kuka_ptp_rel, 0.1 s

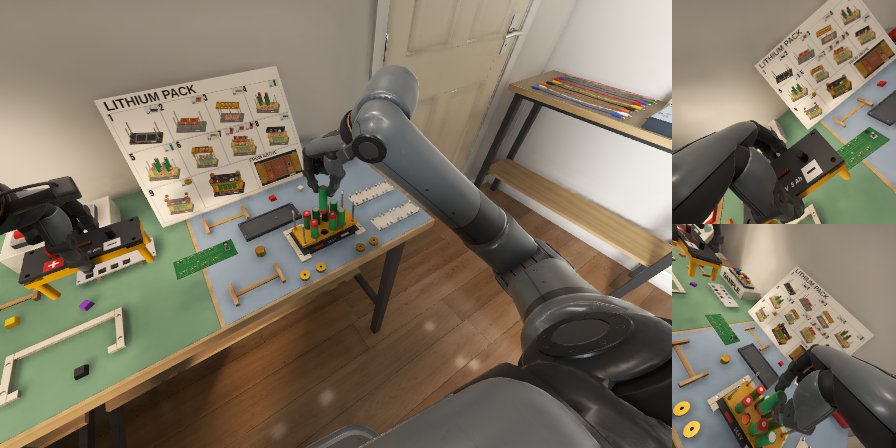R joints 28 47 -11 130 55 -93 22, 528 -179 158, 1 2 -100, 88 48 2, 4, tips 16 32 123, 25 60 124, 6 45 63, -14 43 57. L joints 106 94 -94 120 -101 65 -119, 513 216 181, 0 1 -100, -99 -14 -1, 54, tips 16 -10 124, 27 -81 125, 6 -81 124, -14 -43 56. Torso joints 551. Base. Camera 124 -32 504, 63 -27 -73, -40 -92 0

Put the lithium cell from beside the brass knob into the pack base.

R: PTP_REL {A1 -0.46, A2 0.01, A3 -0.73, A4 0.24, A5 -1.18, A6 0.39, A7 0.43}
R: GRIP(0.0)
L: GRIP(39.8)
